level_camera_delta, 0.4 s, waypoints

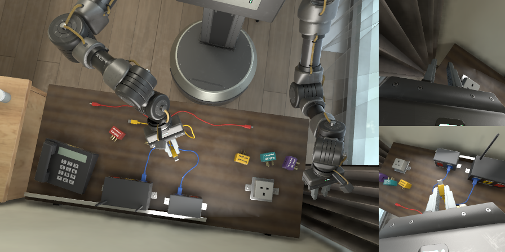R -52 909 41, 23 79 -57, -93 1 -37, 14. L 434 969 -99, 18 74 -65, -96 0 -27, 26. Base. Camera 1919, 0 99 13, 100 0 0

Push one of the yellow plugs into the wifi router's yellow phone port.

R371576469501537501486 L500500500 B500500500
